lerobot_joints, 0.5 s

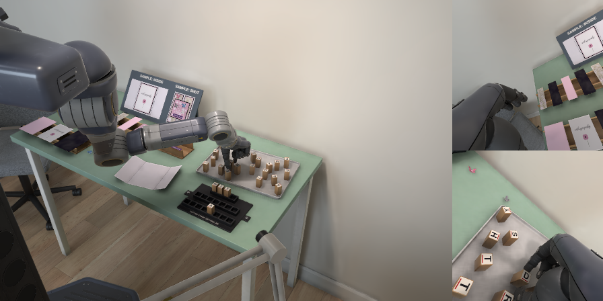R joints -23 39 83 91 -9 -72 -54, 489 -393 32, 0 0 -100, 98 -19 0, 14, tips 15 26 124, 15 67 125, 6 44 74, -10 40 66, -21 39 60. L joints 70 72 -52 111 65 -98 24, 455 330 321, 0 0 -100, -100 0 0, 96, tips 15 12 123, 21 -106 124, 4 -106 125, -13 -107 122, -28 -104 102. Torso joints 499. Base. Camera -504 -684 801, 78 25 -57, 30 -95 0
{"right_j1.pos": -23.4, "right_j2.pos": 38.5, "right_j3.pos": 82.9, "right_j4.pos": 90.9, "right_j5.pos": -9.0, "right_j6.pos": -71.8, "right_j7.pos": -53.9, "right_grip.pos": 15, "right_thumb_x.pos": 14.7, "right_thumb_y.pos": 26.4, "right_thumb_z.pos": 124.4, "right_index_x.pos": 14.9, "right_index_y.pos": 67.3, "right_index_z.pos": 125.4, "right_middle_x.pos": 6.3, "right_middle_y.pos": 43.5, "right_middle_z.pos": 74.1, "right_ring_x.pos": -9.8, "right_ring_y.pos": 40.2, "right_ring_z.pos": 66.0, "right_little_x.pos": -21.4, "right_little_y.pos": 39.0, "right_little_z.pos": 59.5, "left_j1.pos": 70.4, "left_j2.pos": 72.3, "left_j3.pos": -51.8, "left_j4.pos": 111.0, "left_j5.pos": 65.5, "left_j6.pos": -98.2, "left_j7.pos": 24.0, "left_grip.pos": 100, "left_thumb_x.pos": 15.1, "left_thumb_y.pos": 12.0, "left_thumb_z.pos": 123.1, "left_index_x.pos": 21.1, "left_index_y.pos": -105.7, "left_index_z.pos": 124.2, "left_middle_x.pos": 4.0, "left_middle_y.pos": -106.2, "left_middle_z.pos": 125.3, "left_ring_x.pos": -12.5, "left_ring_y.pos": -106.9, "left_ring_z.pos": 121.5, "left_little_x.pos": -28.1, "left_little_y.pos": -104.4, "left_little_z.pos": 102.2, "t1.pos": 499.2, "forward.pos": 0.0, "left.pos": 0.0, "turn_left.pos": 0.0}

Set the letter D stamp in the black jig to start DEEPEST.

{"right_j1.pos": -23.4, "right_j2.pos": 38.5, "right_j3.pos": 82.9, "right_j4.pos": 90.9, "right_j5.pos": -9.0, "right_j6.pos": -71.8, "right_j7.pos": -53.9, "right_grip.pos": 2, "right_thumb_x.pos": 14.9, "right_thumb_y.pos": 34.8, "right_thumb_z.pos": 124.4, "right_index_x.pos": 16.1, "right_index_y.pos": 57.1, "right_index_z.pos": 125.6, "right_middle_x.pos": 6.1, "right_middle_y.pos": 43.8, "right_middle_z.pos": 73.8, "right_ring_x.pos": -9.8, "right_ring_y.pos": 40.2, "right_ring_z.pos": 66.0, "right_little_x.pos": -21.2, "right_little_y.pos": 39.0, "right_little_z.pos": 59.3, "left_j1.pos": 70.4, "left_j2.pos": 72.3, "left_j3.pos": -51.8, "left_j4.pos": 111.0, "left_j5.pos": 65.5, "left_j6.pos": -98.2, "left_j7.pos": 24.0, "left_grip.pos": 100, "left_thumb_x.pos": 15.1, "left_thumb_y.pos": 12.0, "left_thumb_z.pos": 123.1, "left_index_x.pos": 21.1, "left_index_y.pos": -105.7, "left_index_z.pos": 124.2, "left_middle_x.pos": 4.0, "left_middle_y.pos": -106.2, "left_middle_z.pos": 125.3, "left_ring_x.pos": -12.5, "left_ring_y.pos": -106.9, "left_ring_z.pos": 121.5, "left_little_x.pos": -28.1, "left_little_y.pos": -104.4, "left_little_z.pos": 102.2, "t1.pos": 499.2, "forward.pos": 0.0, "left.pos": 0.0, "turn_left.pos": 0.0}
